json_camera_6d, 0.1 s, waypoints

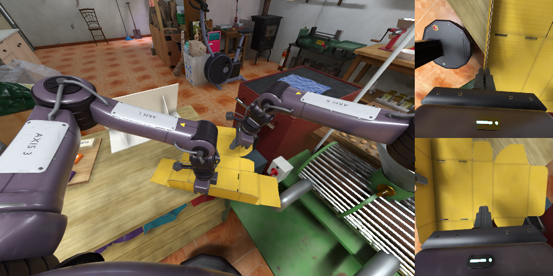R 109 36 638, -34 57 75, 12 -76 64, 0. L -10 197 572, 0 69 72, 20 -71 68, 3. Base. Head 9 46. Camera 605, 0 -69 -72
{"right": {"position": [0.109, 0.036, 0.638], "rotation": [-0.934, -0.303, -0.188, 0.118, -0.761, 0.638], "gripper": 0.000}, "left": {"position": [-0.010, 0.197, 0.572], "rotation": [-0.980, -0.142, 0.137, 0.197, -0.710, 0.676], "gripper": 0.003}, "base": [0.000, 0.000, 0.000], "head": [0.150, 0.800]}

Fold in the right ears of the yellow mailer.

{"right": {"position": [0.109, 0.037, 0.638], "rotation": [-0.935, -0.304, -0.182, 0.123, -0.761, 0.637], "gripper": 0.000}, "left": {"position": [0.004, 0.201, 0.568], "rotation": [-0.992, -0.092, 0.090, 0.128, -0.711, 0.691], "gripper": 0.000}, "base": [0.000, 0.000, 0.000], "head": [0.146, 0.800]}
